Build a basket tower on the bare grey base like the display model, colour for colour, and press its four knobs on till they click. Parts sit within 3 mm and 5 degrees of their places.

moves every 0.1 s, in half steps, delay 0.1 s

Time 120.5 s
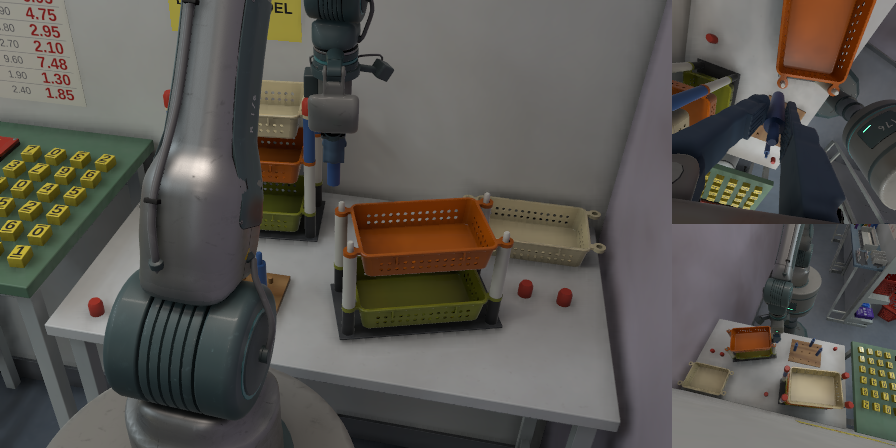C536 R499644489499600500497500400019e478527412

hold
hold
hold
R510514494
R518528491
R516530491
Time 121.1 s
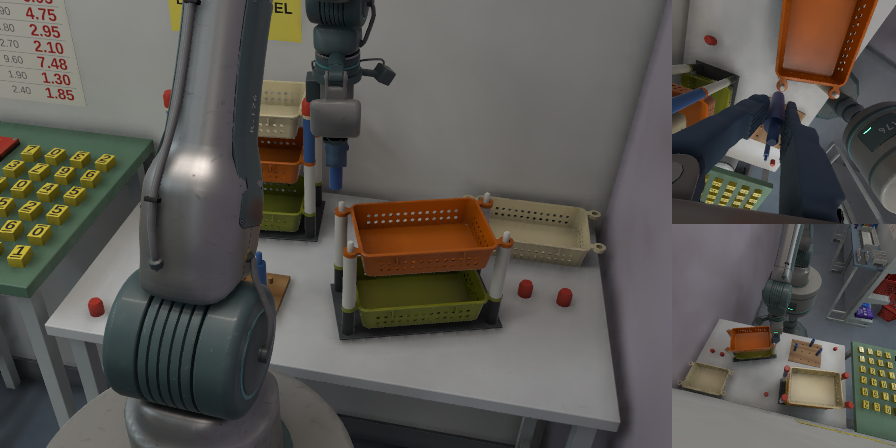C536 R500646489500600500497500400019e479528413

R506522496
R500518496
R498520498
R498522498
R500520498
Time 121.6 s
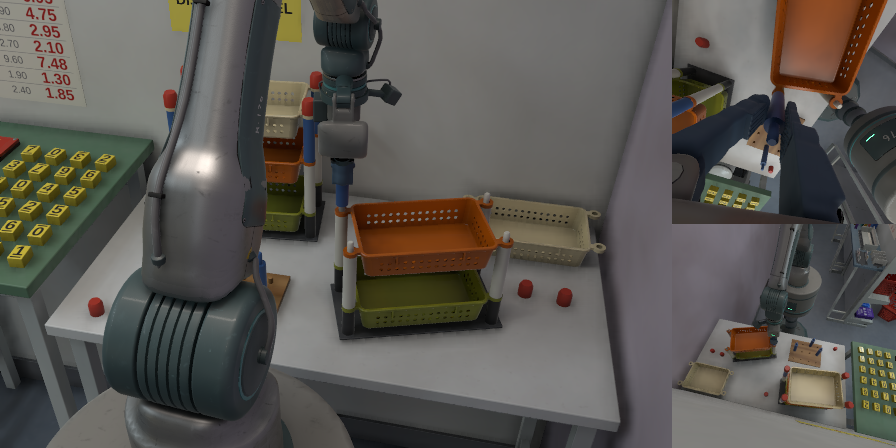C536 R502653488500600500497500400019e481530416

R500512498
hold
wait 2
R500500496500500500510
R500498494
hold
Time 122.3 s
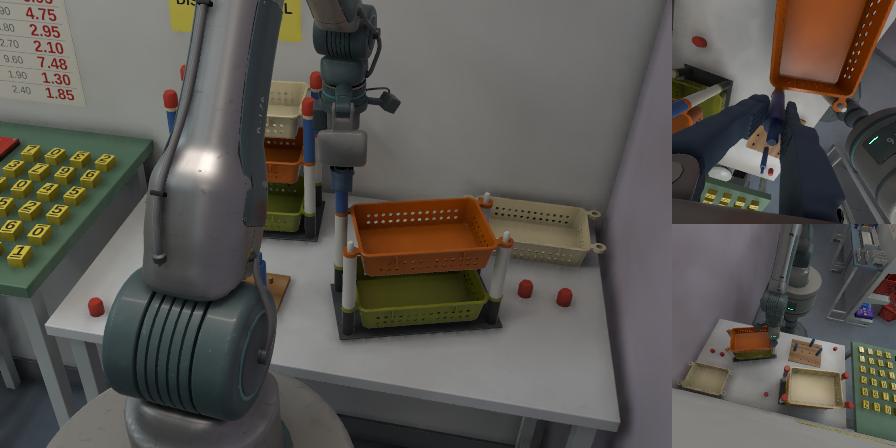C536 R502656488500600500497500400019e481530418

hold
hold
hold
hold
hold
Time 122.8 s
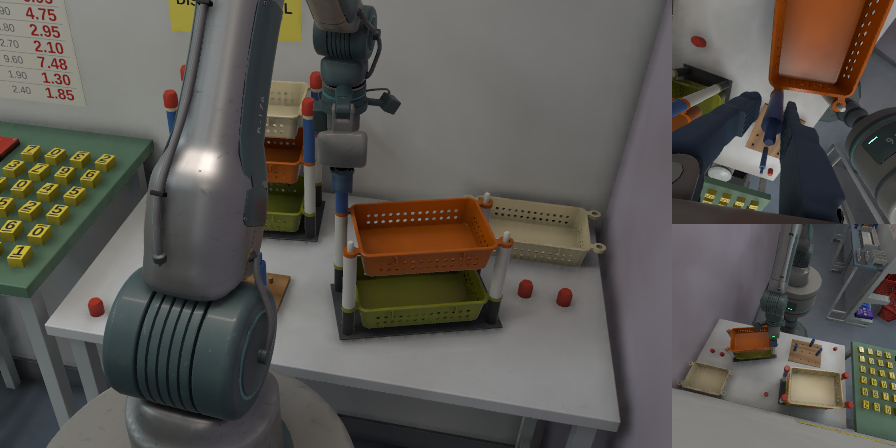C536 R502656488500600500497500400030e481530418

hold
R500478496
R500456496
R500432496
R498424496500500500504
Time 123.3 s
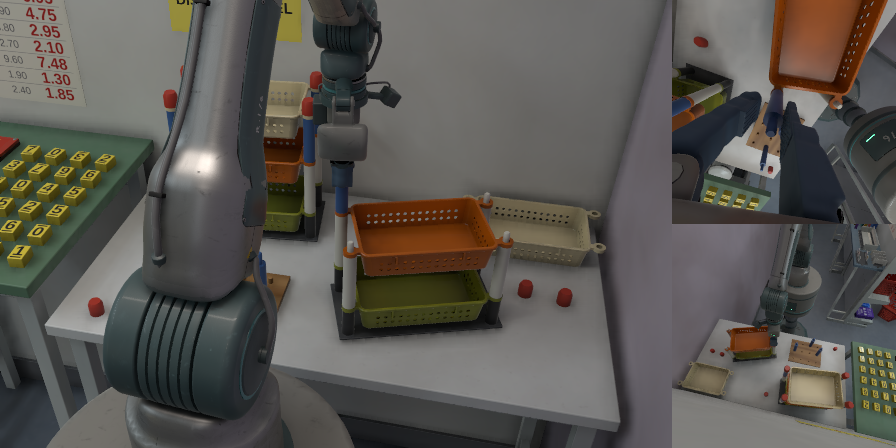C536 R502652488500600500497500400030e481529415

R492438496
R480460497
R454484496
R430502497
R410516496
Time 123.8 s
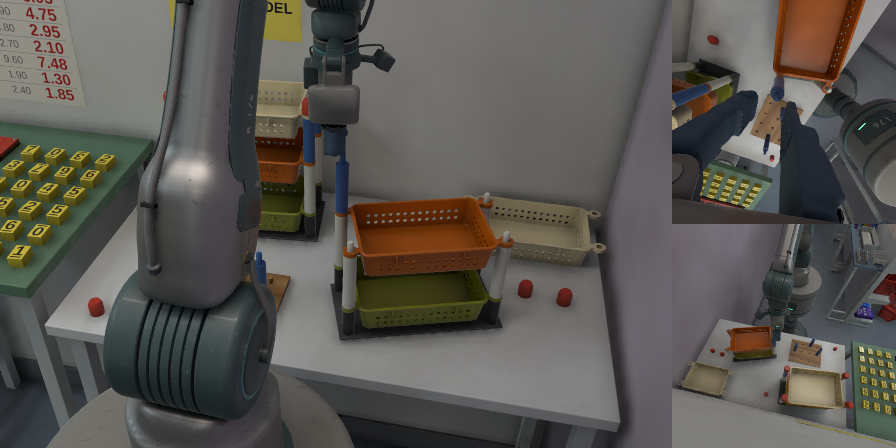C536 R497639487500600500497500400034e477525408

R400524496
R396530494
R396534494
R398536494
R402538494
